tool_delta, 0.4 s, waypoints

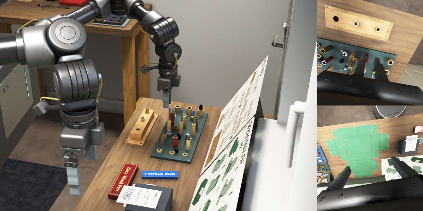R -150 639 837, 0 100 0, 14 0 99, 110. L 36 926 1626, -1 100 -1, 26 1 96, 23. Base. Camera 1022, 0 50 87, 100 -1 0

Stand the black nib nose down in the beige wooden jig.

R500500500 L387583509499500500503 B500500500
